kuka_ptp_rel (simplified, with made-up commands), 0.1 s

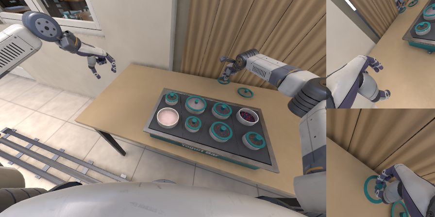R joints 88 37 -99 48 76 -48 33, 777 -379 76, 1 0 -100, 97 -23 1, 10, tips 15 36 123, 24 61 125, 6 60 124, -10 41 57, -21 41 52. L joints 93 67 -76 99 98 -70 -7, 560 301 238, 0 0 -100, -77 64 0, 60, tips 15 -9 124, 24 -84 126, 6 -85 125, -10 -40 66, -21 -39 59. Torso joints 606. Base. Camera 126 5 531, 62 4 -78, 6 -100 0

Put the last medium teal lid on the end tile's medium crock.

R: PTP_REL {A1 1.59, A2 3.88, A3 0.43, A4 6.48, A5 -0.52, A6 -1.39, A7 -0.11}
R: GRIP(0.0)
L: PTP_REL {A1 -0.03, A2 -0.01, A3 -0.01, A4 -0.07, A5 0.03, A6 0.01, A7 -0.07}
L: GRIP(59.9)
